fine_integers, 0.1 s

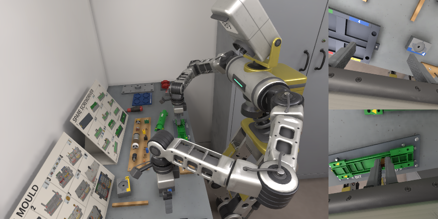R 321 -235 49, 0 0 -100, -10 -99 0, 9. L 465 297 153, 0 0 -100, 0 -100 0, 110. Base. Camera 496 766 758, -8 -85 -52, -99 14 -7
32146,-23529,4941,31368,-1586,-42,916,46498,29686,15275,31415,8,-2,11000,0,0,0

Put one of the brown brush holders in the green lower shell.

32171,-23626,4691,31360,-1723,-41,771,46497,29686,15275,31414,7,-2,11000,-1,4,-1
